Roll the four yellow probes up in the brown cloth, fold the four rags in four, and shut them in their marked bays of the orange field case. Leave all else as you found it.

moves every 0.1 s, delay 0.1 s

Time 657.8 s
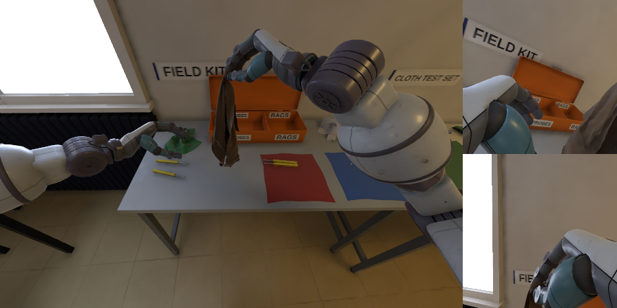C545 R500538361428558538497443582000t521555650i531568654m505567653e626595291 L453596359587549509500518402070t522487653i530397654m506397654e331551246 E500545

R502500503498486499500 L499500501500501499500e500491504
R502500503498484499500 L498500502
R503499503499484500500 Le501494503
R503500504498484500500e513483497 L499501501499500499500e500504500
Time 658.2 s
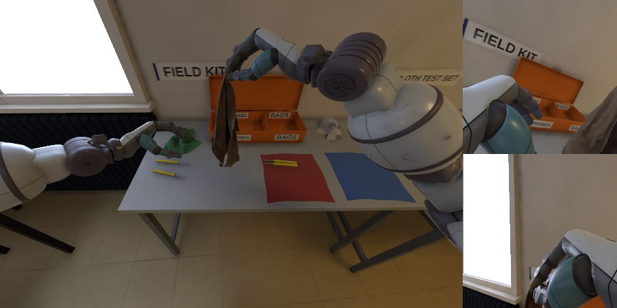C545 R500539361423560522480445581000t521555650i531568654m505567653e632589289 L452596360587548509500518402070t522487653i530397654m506397654e331549247 E500545

R502499504498484500500e509483500 L499500501e501511496
R502496504499483500500 L498498502500501499500e501516494
R501502503498483500500 L498502501e500513496
R501500504498484500500 L497500502500501498500e500509497
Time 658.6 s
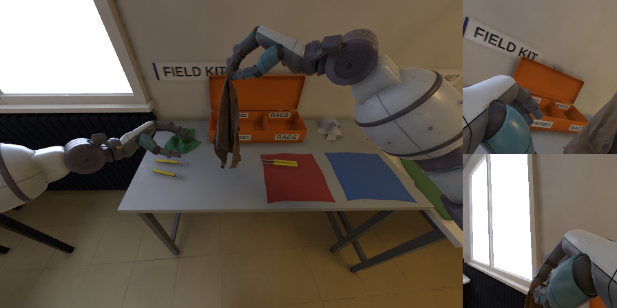C545 R501539361421561503461447575000t520555650i531568654m505567653e636583289 L452596360587548508500517401070t522487653i530397654m506397654e331552246 E500545

R500500504498484500500 Le500508497
R500499504498484500500 L498500502
R500499503498483499500 L499500502
R500501503498483499500 L499501502500500499500
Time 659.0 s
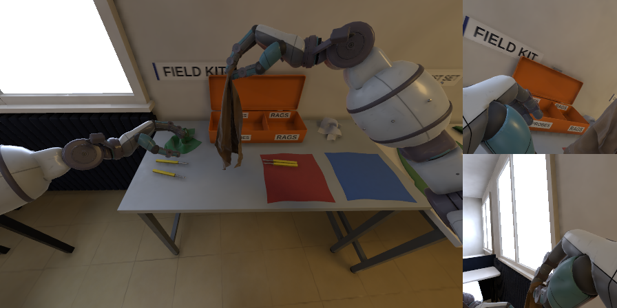C545 R501539362423561481443449564000t520555650i531568654m505567653e629585295 L451596361588547508500517401070t522487653i530397654m506397654e331555245 E500545

R499500503499483499500 L499500501
R499500503499484499500 L498500501500500499500
R499500503499484498500 L498499502
R499500503499484498500 L499501502500500499500
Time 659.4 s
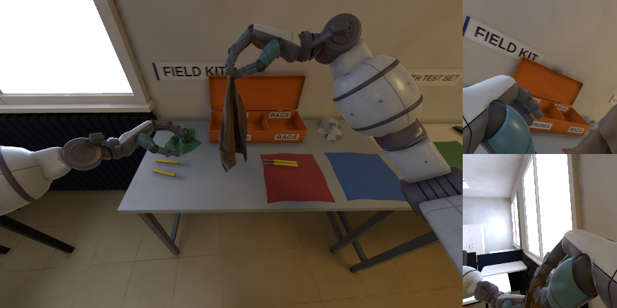C545 R501538362429562465431450552000t520555650i531568654m505567653e622586301 L450596361589546508500517401070t522487653i530397654m506397654e331557244 E500545

R499499502499483498500 L499500501
R499500502499483498500e477490520 L499501501500500499500
R498500502500484498500 L498500502
R498500502500484498500 L498500502500501499500
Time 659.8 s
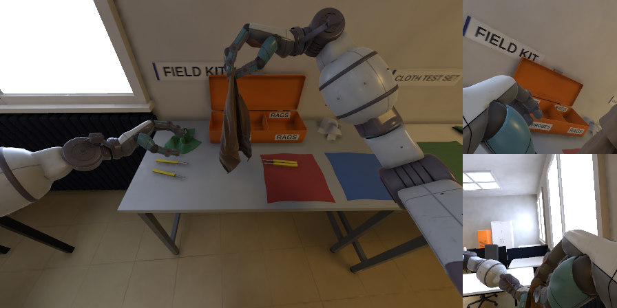C545 R501538362441563449419452534000t520555650i531568654m505567653e612584309 L450596362589545508500517401070t522487653i530397654m506397654e331559244 E500545

R498500502499483498500 L498500502
R498500502499483497500 L498500502500500499500
R498500502500484497500
R498500501500484498500 L498500501500500499500
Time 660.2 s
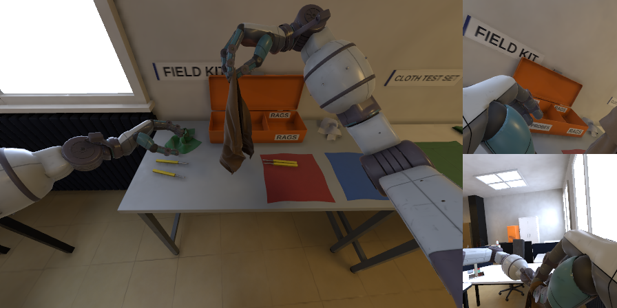C545 R501539362456564437412454515000t520555650i531568654m505567653e602580316 L449596363590544507500517401070t522487653i530397654m506397654e332561244 E500545

R498500501500483498500 L498500501500500499500
R498500501499483498500 L498501501500500499500
R498499501499485498500 L498499502
R498500501500488498500e482486511 L499500502500500499500
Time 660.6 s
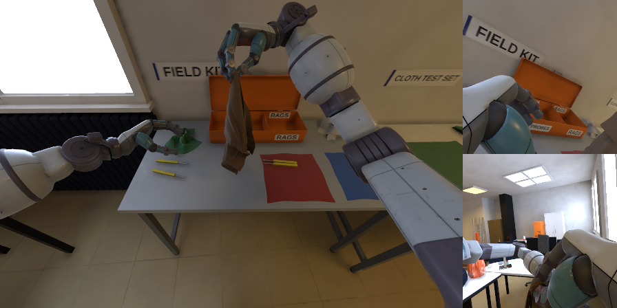C545 R502539362473564428410456495000t520556650i531568653m505567653e590575323 L448596363590543507500517401070t522487653i530397654m506397654e332563243 E500545

R499500500500491498500 L500499501
R500500500500494498500
R500500500500497499500 L500500500
hold
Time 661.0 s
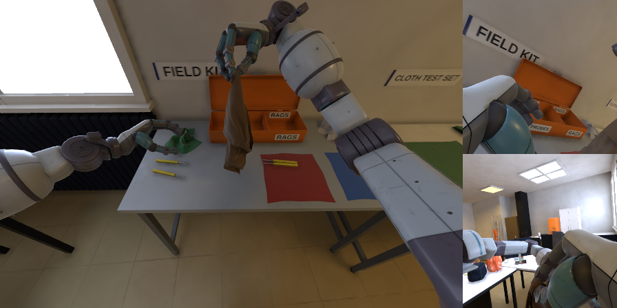C545 R502538362482564425411458485000t520556650i531568654m505567653e584571326 L448596363590542507500517401070t522487653i530397654m506397654e332564243 E500545

hold
hold
hold
hold
hold
